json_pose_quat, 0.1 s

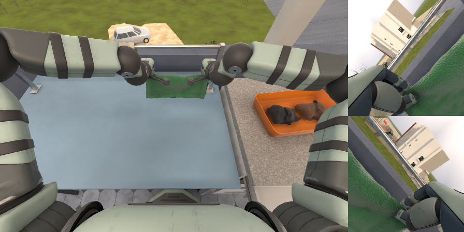R 593 -125 1054, 29 1 -96, 96 -2 29, 0, tips 15 31 104, 17 44 106, 7 44 105, -10 38 100. L 595 93 1055, 30 0 -95, -95 1 -30, 1, tips 14 -31 104, 18 -45 106, 4 -43 106, -10 -38 100. Base. Head 0 57. Camera 125 0 1476, 54 0 -84, 0 -100 0
{"right": {"position": [0.593, -0.125, 1.054], "rotation": [0.103, 0.704, 0.694, 0.108], "gripper": 0.000, "thumb": [0.015, 0.031, 0.104], "index": [0.017, 0.044, 0.106], "middle": [0.007, 0.044, 0.105], "ring": [-0.010, 0.038, 0.100]}, "left": {"position": [0.595, 0.093, 1.055], "rotation": [0.108, -0.695, 0.702, -0.108], "gripper": 0.001, "thumb": [0.014, -0.031, 0.104], "index": [0.018, -0.045, 0.106], "middle": [0.004, -0.043, 0.106], "ring": [-0.010, -0.038, 0.100]}, "base": [0.000, 0.000, 0.000], "head": [0.000, 1.000]}

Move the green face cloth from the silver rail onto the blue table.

{"right": {"position": [0.594, -0.124, 1.028], "thumb": [0.018, 0.066, 0.083], "index": [0.016, 0.020, 0.094], "middle": [0.004, 0.033, 0.099]}, "left": {"position": [0.595, 0.093, 1.029], "gripper": 0.000, "thumb": [0.018, -0.068, 0.082], "index": [0.015, -0.021, 0.093], "middle": [0.004, -0.031, 0.099], "ring": [-0.010, -0.037, 0.100]}}
